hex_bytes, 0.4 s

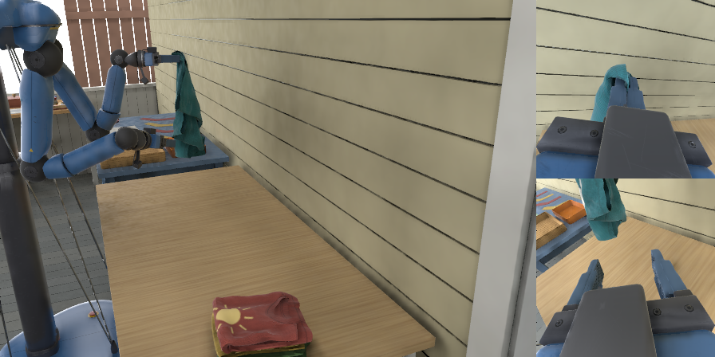R -405 449 1742, 34 31 89, 93 0 -36, 70. L -374 163 1987, 99 4 15, 15 -1 -99, 5. Base. Camera 753, -1 33 95, 100 3 0

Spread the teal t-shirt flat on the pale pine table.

800800800800800800423800800800800800800FFF800800800
